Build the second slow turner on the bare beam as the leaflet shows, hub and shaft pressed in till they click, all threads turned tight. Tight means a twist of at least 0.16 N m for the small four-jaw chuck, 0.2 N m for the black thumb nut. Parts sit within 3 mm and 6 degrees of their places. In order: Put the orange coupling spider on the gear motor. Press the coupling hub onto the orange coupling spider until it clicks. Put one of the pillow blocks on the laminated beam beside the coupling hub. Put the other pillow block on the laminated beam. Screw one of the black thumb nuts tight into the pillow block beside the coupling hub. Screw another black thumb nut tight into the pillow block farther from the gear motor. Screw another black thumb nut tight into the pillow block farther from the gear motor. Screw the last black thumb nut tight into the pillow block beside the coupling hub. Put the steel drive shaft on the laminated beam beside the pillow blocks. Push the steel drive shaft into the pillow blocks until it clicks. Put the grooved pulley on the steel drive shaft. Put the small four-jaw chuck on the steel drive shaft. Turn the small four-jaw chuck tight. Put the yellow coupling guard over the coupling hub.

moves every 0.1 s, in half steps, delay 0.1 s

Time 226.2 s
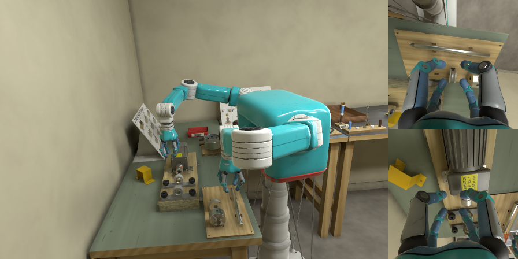C519 R462618518500600500562500422039t500474623i526500623m500526623r474500623e488555585 L525632455500600500578500437041t500527623i528500623m500473623r472500623e527560385

R523472610 L513532509
R521472610 L506518501500502500500
R521472610
R521474610
R521474604
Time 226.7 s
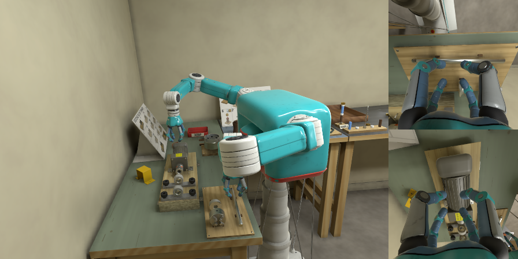C519 R467611544500600499562500422039t500474623i526500623m500526623r474500623e499551613 L528640459500600500570500429041t500527623i528500623m500473623r472500623e523566390

R519476588
R514480571
R511486557
R508488543 L502498500
R506492523
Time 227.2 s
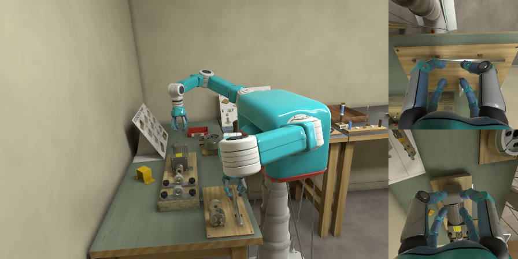C519 R472606570500600499562499422039t500474623i526500623m500526623r474500623e514550629 L528640459500600500571500429041t500527623i528500623m500473623r472500623e523566389

hold
R500498500
hold
hold
hold
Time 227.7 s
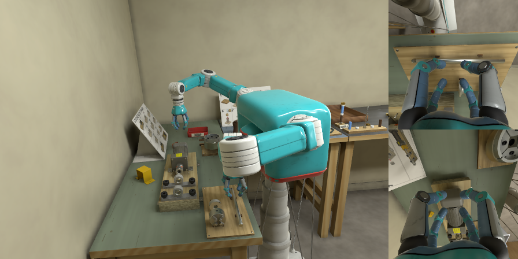C519 R472605573500600500562500422039t500474623i526500623m500526623r474500623e516550631 L528640459500600500571500429041t500527623i528500623m500473623r472500623e523566389

R502496500
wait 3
L502510500
L504522500
L504532500
L504536500
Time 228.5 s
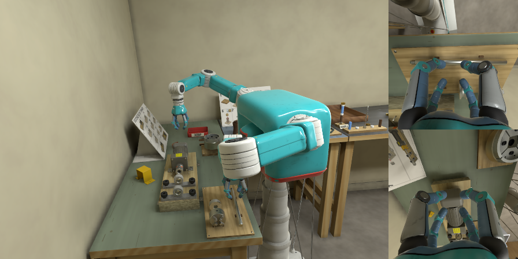C519 R472605573500600500562500422039t500474623i526500623m500526623r474500623e516550631 L528642459500600500571500429041t500527623i528500623m500473623r472500623e522568390

L504534500
L502530500
L500522500
L502514500
L502506500
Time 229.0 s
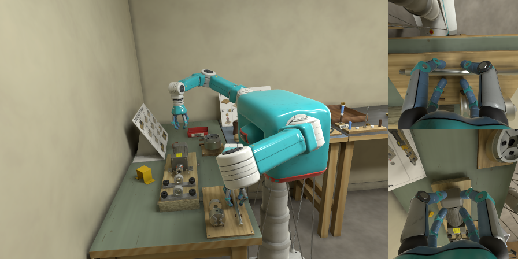C519 R472605573500600500562500422039t500474623i526500623m500526623r474500623e516550631 L529652459500600500571500429041t500527623i528500623m500473623r472500623e521575390

hold
L500498500500498500500
hold
hold
L502502500
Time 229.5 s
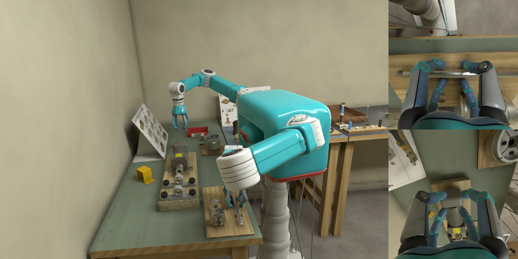C519 R472605573500600500562500422039t500474623i526500623m500526623r474500623e516550631 L529653459500600500571500430041t500527623i528500623m500473623r472500623e521576390

L502506500
L502506500
L500498500
hold
hold
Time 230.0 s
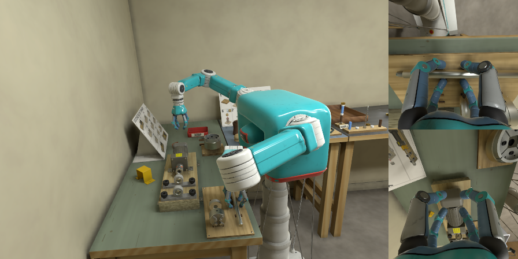C519 R472605573500600500562500422039t500474623i526500623m500526623r474500623e516550631 L529653459500600500571500430041t500527623i527500623m500473623r472500623e521576390

L502498500
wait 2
L502496498t500495500i496500500m500504500r504500500
L504494498500502502500
Lt500495500i496500500m500504500r504500500
Lt500495500i496500500m500504500r504500500
Lt500495500i496500500m500504500r504500500
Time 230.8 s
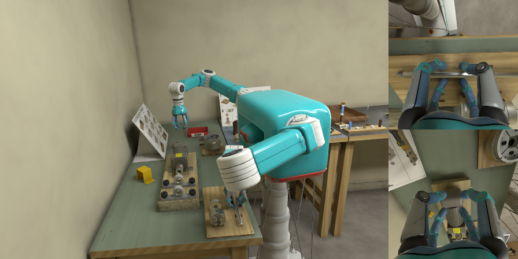C519 R472605573500600500562500422039t500474623i526500623m500526623r474500623e516550631 L529653459499600500571500429033t500523623i524500623m500476623r476500623e522576390

Lt500495500i496500500m500504500r504500500
Lt500495500i496500500m500504500r504500500
Lt500501500i496500500m500504500r505500500
Li496500500m500499500r499500500
Lt500499500i499500500m500501500r501500500
Lt500485493i483500491m500518491r518500491
Lt500476486i471500480m500531480r531500480
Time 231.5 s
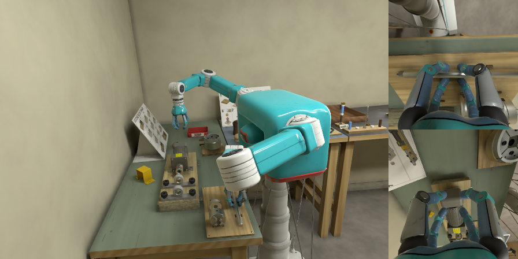C519 R472605573500600500562500422039t500474623i526500623m500526623r474500623e516550631 L529653459500600500571500429026t500519624i518500623m500480623r480500623e522576390

Lt500477485i470500478m500532478r532500478
Lt500478486i472500480m500530479r530500479
L500494500t500479487i472500481
L500476502m500529480r529500480
L498452502500498500500t500478485i471500479m500531478r531500478
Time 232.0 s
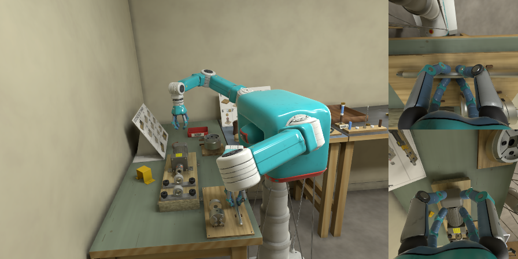C519 R472605573500600500562500422039t500474623i526500623m500526623r474500623e516550631 L529653459500600500571500429018t500515622i515500621m500483622r483500622e522576390

L490426499500490500500t500475483i468500475m500534474r533500474
L483410492500478500500t500473481i465500471m500536470r536500470
L470416479500452500500t500473480i464500469m500538468r538500467
L458436470502428500500
L453462464502416500500e535476471
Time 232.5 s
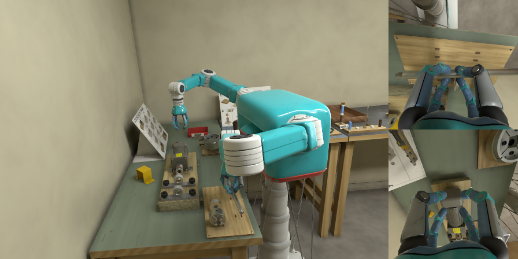C519 R472605573500600500562500422039t500474623i526500623m500526623r474500623e516550631 L525635457500600500583500444016t500514621i515500621m500484622r484500622e526563386

L453484462500414500500e528486474
L453494464500416500500e522494482
L453496464500416500500e520498482
L451496464500414500500e515498487
L451496464500414500500e513498489
